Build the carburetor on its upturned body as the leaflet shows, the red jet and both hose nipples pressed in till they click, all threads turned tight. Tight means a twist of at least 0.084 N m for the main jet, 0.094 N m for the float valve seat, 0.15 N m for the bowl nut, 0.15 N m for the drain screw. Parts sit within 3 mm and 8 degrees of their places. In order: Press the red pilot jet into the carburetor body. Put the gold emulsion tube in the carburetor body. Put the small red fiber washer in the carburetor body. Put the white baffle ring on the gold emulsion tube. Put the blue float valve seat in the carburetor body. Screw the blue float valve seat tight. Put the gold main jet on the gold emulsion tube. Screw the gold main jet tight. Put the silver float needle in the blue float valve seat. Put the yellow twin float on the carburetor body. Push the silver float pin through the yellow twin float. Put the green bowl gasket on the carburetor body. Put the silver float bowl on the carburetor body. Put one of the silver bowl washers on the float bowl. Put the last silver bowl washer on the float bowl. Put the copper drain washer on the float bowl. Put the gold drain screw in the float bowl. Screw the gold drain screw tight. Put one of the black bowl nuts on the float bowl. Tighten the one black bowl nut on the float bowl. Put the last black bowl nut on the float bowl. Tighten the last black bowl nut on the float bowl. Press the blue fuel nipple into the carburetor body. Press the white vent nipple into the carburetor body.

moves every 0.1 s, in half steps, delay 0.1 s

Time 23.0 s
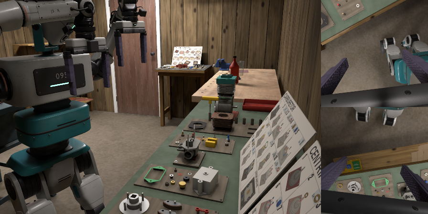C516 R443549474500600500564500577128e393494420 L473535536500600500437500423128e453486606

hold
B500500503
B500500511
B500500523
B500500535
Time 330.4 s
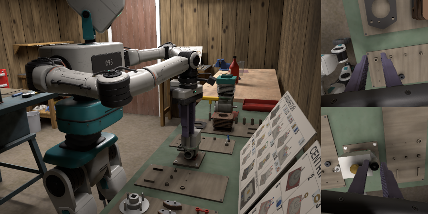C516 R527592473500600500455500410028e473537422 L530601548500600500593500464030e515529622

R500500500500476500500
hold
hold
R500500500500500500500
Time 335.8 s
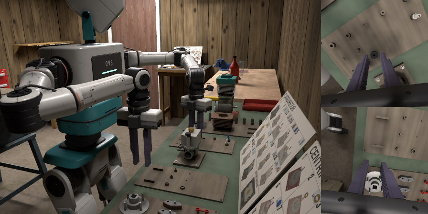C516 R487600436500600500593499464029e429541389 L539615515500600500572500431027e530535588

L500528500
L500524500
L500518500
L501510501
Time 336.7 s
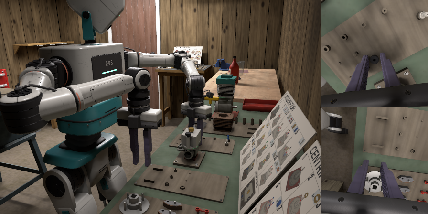C516 R487600436501600500593499464029e429541389 L539620515500600500572500431025e530537588

hold
hold
hold
L499478499500500500490
L499452499
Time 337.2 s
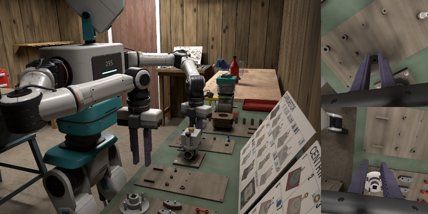C516 R487600436501600500593499464029e429541389 L539620515500600500572500431018e530536588

L500426500
L501410501500496500500
L500398497500488500500
L498398493501474501500
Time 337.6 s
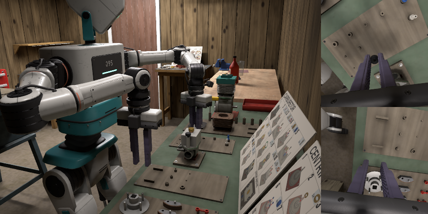C516 R487600436500600500593499464029e429541389 L539603515500600499574499433018e530528590

L497412489501448501500
L497432483501426501500
L497460480500416500500
L497482480500414500500e499478480
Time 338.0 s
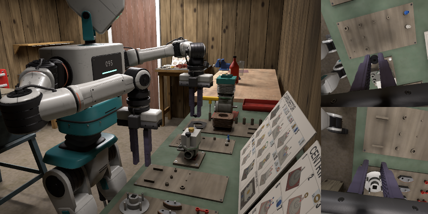C516 R487600436500600500593499464029e429541389 L539585512500600500595500470018e529521586

L495494482500412500500
L497496480500412500500
L497500480500412500500
L497500480500412500500
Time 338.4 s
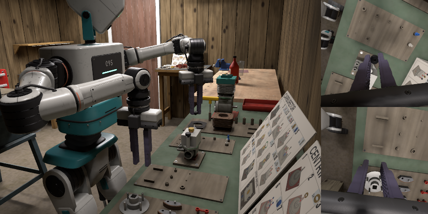C516 R487600436500600500593499464029e429541389 L538584508500600500594500535018e529518582

L497498480499412499500
L497498480499412499500
L495498482500412500500e498484479
L495498482500412500500e496480477
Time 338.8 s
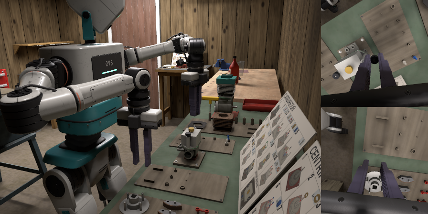C516 R487600436500600500593499464029e429541389 L537584503500600500552500586018e529516578

L495498479500412500500
L497498480500412500500
L497500480500412500500
L497500480500412500500
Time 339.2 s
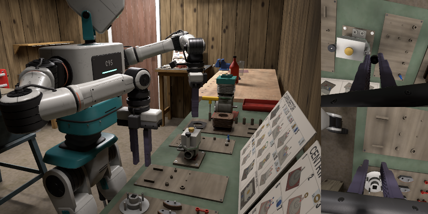C516 R487600436500600500593499464029e429541389 L536583499500600500488500599018e529513573

L495498482500416500500
L497498483500422500500
L497498486500438500500
L498500490500456500500
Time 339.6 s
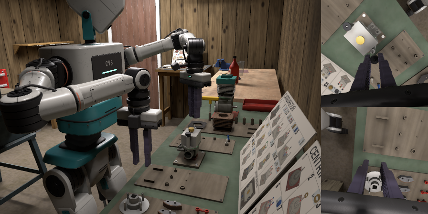C516 R487600436500600500593499464029e429541389 L535583495500600500433500575018e528511569

L498500496500478500500
hold
hold
hold
